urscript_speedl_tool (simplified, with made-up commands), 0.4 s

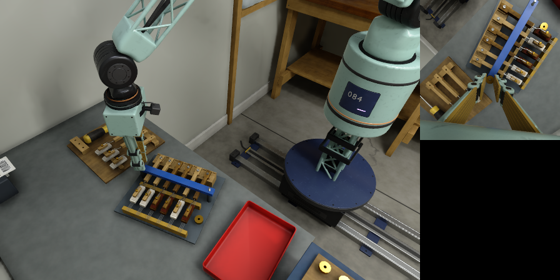R -213 692 583, 0 100 0, -3 0 -100, 23. Base. Camera 785, 1 72 70, 100 -1 0

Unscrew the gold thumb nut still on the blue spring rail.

speedl(in_tool([0.000, 0.000, 0.000, 0.00, 0.00, -0.52]), a=5)
rq_move(206)
set_base([0.000, 0.000, 0.000])
